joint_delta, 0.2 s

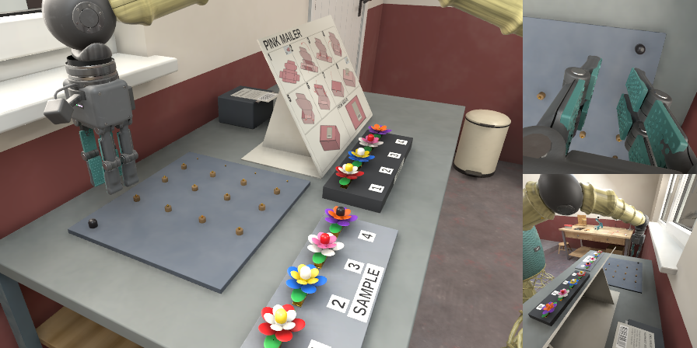R joints 114 10 56 67 -55 -75 -17, 904 22 106, -2 0 -100, 88 -48 -2, 29. Torso joints 525. Base. Camera 594 529 404, 13 -87 -48, -99 -16 1

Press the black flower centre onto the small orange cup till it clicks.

R460458508405492488458500 B500500500
